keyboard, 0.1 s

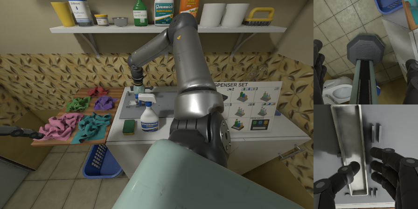R -118 512 590, 0 100 -2, 10 -2 -99, 15, tips 0 -18 144, 23 15 146, 0 15 146, -23 15 146. L -390 277 101, 0 100 0, 49 0 87, 126, tips 0 76 145, 23 -74 147, 0 -74 147, -23 -74 147. Base. Head -61 42. Camera 1409, 0 68 74, 100 0 0

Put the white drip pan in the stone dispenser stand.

R> f2
